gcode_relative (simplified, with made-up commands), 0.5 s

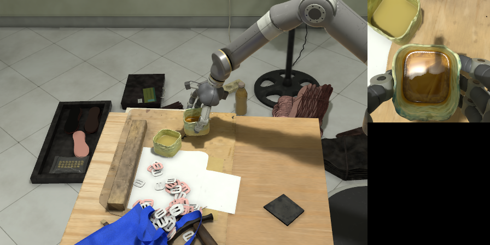R 569 -492 84, 37 -15 -92, -37 -93 1, 79, tips 0 -55 176, 30 45 178, 0 47 178, -30 45 178. Camera 1095 836 1289, -25 -72 -65, -92 39 -7

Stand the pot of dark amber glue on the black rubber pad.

G91 G1 X-40.1 Y109.6 Z0.3 A0.4 B-0.1 C5.9 S64.1
